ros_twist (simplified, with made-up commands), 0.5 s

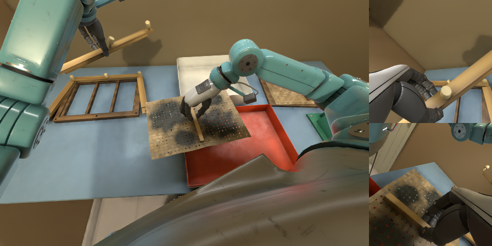R 370 -178 133, 3 5 -100, 26 96 6, 9, tips 15 34 124, 24 57 126, 7 58 125. L 647 20 269, 8 -3 -100, -90 -42 -6, 24, tips 15 -27 124, 25 -65 125, 7 -66 125. Base. Head -26 57. Camera 137 -30 513, 49 -23 -84, -44 -90 0

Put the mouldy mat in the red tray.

right_twist: {linear: {x: 0.000, y: 0.000, z: 0.000}, angular: {x: 0.00, y: 0.00, z: 0.00}}
right_gripper: {position: 0.000}
right_thumb: {thumb_x: 0.000, thumb_y: 0.000, thumb_z: 0.000}
right_index: {index_x: 0.000, index_y: 0.000, index_z: 0.000}
right_middle: {middle_x: 0.000, middle_y: 0.000, middle_z: 0.000}
left_twist: {linear: {x: 0.000, y: 0.000, z: 0.000}, angular: {x: 0.00, y: 0.00, z: 0.00}}
left_gripper: {position: 0.009}
left_thumb: {thumb_x: 0.000, thumb_y: 0.000, thumb_z: 0.000}
left_index: {index_x: 0.000, index_y: 0.000, index_z: 0.000}
left_middle: {middle_x: 0.000, middle_y: 0.000, middle_z: 0.000}
cmd_vel: {linear: {x: -0.014, y: -0.014}, angular: {z: -0.030}}
head: {pan: 0.00, tilt: 0.00}
